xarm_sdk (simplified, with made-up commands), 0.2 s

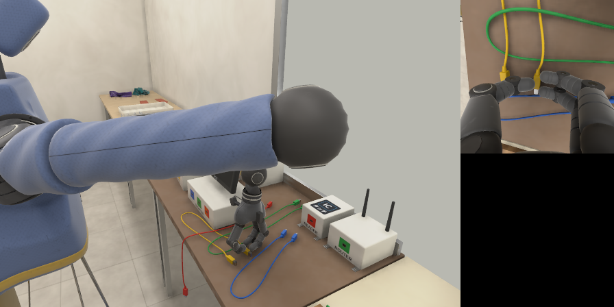R 604 -284 14, -10 -1 -99, 98 15 -10, 6, tips 0 -16 158, 15 14 159, -15 13 160. Base. Camera 159 -929 658, 48 80 -37, 86 -52 0
arm.set_servo_cartesian([604.3, -283.5, 13.8, -174.0, -0.2, 98.9])
arm.set_gripper_position(36)
arm.move_thumb(0.0, -15.5, 158.1)
arm.move_index(15.2, 13.6, 159.1)
arm.move_middle(-15.2, 13.3, 159.5)
base.move(0.0, 0.0, 0.0)

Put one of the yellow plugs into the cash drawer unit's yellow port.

arm.set_servo_cartesian([604.0, -282.8, 13.5, -174.1, -0.2, 98.9])
arm.set_gripper_position(67)
arm.move_thumb(0.0, -18.5, 157.6)
arm.move_index(15.2, 17.6, 159.1)
arm.move_middle(-15.2, 16.9, 159.5)
